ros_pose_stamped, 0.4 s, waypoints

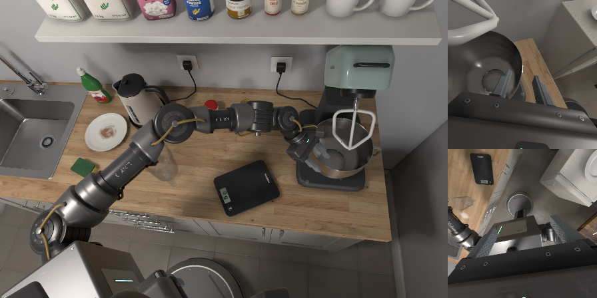R 294 -116 1590, 0 0 -100, 0 -100 0, 110. L 760 34 1116, 25 -68 -69, -96 -27 -8, 45. Camera 378 -117 1956, 18 41 -89, 79 -60 -12
right_pose: {position: {x: 0.2935, y: -0.1161, z: 1.5897}, orientation: {x: 1.000, y: 0.000, z: 0.001, w: 0.001}}
right_gripper: {position: 0.1100}
left_pose: {position: {x: 0.7596, y: 0.0343, z: 1.1159}, orientation: {x: 0.724, y: -0.567, z: 0.334, w: 0.206}}
left_gripper: {position: 0.0448}

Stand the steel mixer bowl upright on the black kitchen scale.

right_pose: {position: {x: 0.2944, y: -0.1167, z: 1.5894}, orientation: {x: 1.000, y: 0.000, z: 0.000, w: 0.000}}
left_pose: {position: {x: 0.7745, y: 0.0020, z: 1.0830}, orientation: {x: 0.724, y: -0.569, z: 0.334, w: 0.202}}
left_gripper: {position: 0.0213}
